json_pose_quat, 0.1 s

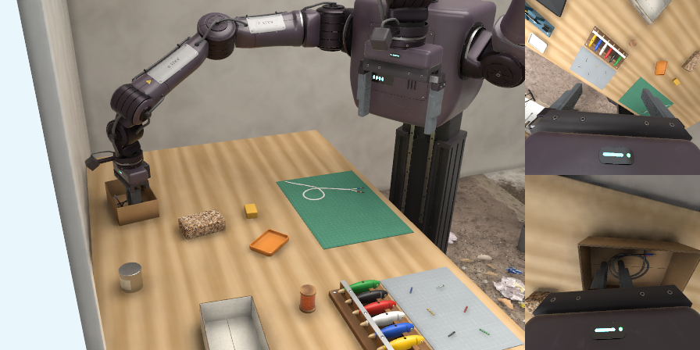R 590 -442 16, 0 1 -100, -27 -96 -1, 19. L 505 196 392, 0 0 -100, 0 -100 0, 110. Base. Camera 1293 591 725, -67 -58 -46, -65 76 -1
{"right": {"position": [0.590, -0.442, 0.016], "rotation": [0.004, -0.991, 0.134, -0.002], "gripper": 0.019}, "left": {"position": [0.505, 0.196, 0.392], "rotation": [0.001, -1.000, 0.000, 0.001], "gripper": 0.110}, "base": [0.000, 0.000, 0.000]}

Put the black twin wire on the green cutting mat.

{"right": {"gripper": 0.000}, "left": {"rotation": [0.000, -1.000, 0.000, 0.000]}}
